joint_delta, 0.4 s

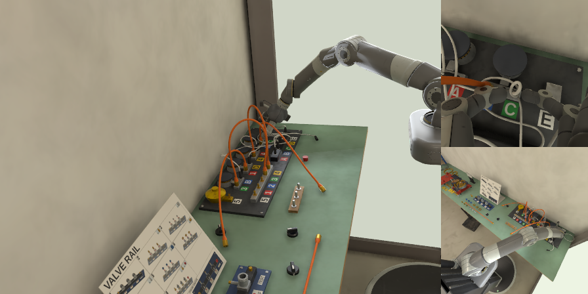R joints 32 70 -2 60 42 38 -3, 805 -352 55, 57 11 -82, 19 -98 0, 22, tips 0 -24 158, 30 125 157, 0 22 160, -30 124 158. Torso joints 879. Base. Camera 277 1547 1019, 33 -83 -46, -94 -31 -12

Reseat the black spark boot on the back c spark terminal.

R499501499499501499502491t500505499i500500500m500495500r500501498 B500500500
